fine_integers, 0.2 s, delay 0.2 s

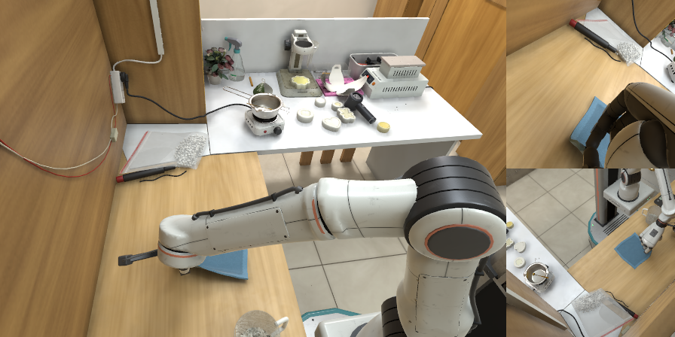R 502 -288 52, 0 8 -100, 3 -100 -8, 0, tips 23 59 155, 26 75 156, 9 64 89, -14 60 80, -31 60 72. Camera 433 153 809, -16 -70 -69, -98 17 5
50179,-28840,5218,-30582,-389,25,0,2346,5869,15540,2637,7545,15641,915,6375,8915,-1438,5988,7965,-3112,5967,7221

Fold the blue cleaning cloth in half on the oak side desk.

50581,-35428,6773,-29093,-366,39,0,2713,7683,14415,2992,5896,14678,911,6331,8942,-1448,6071,7933,-3038,5934,7237
